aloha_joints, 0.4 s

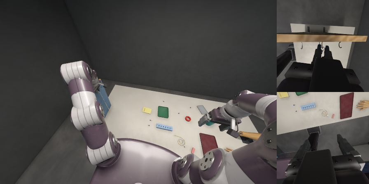R joints 28 -1 -1 129 0 53 -28, 293 -310 556, 0 0 -100, 0 -100 0, 94. L joints 36 33 10 91 -10 30 56, 454 499 440, 17 23 -96, 98 -13 14, 14. Torso joints 952. Base. Camera 18 20 1045, 64 16 -75, 24 -97 0
[0.628, 0.581, 0.174, 1.591, -0.179, 0.524, 0.971, 0.15, 0.484, -0.018, -0.025, 2.257, 0.000, 0.927, -0.484, 1.00, 0.952, 0.000, 0.000, 0.000]

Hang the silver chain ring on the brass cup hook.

[0.615, 0.579, 0.195, 1.606, -0.234, 0.483, 1.040, 0.00, 0.485, -0.018, -0.025, 2.257, 0.000, 0.927, -0.485, 1.00, 0.952, 0.000, 0.000, 0.000]
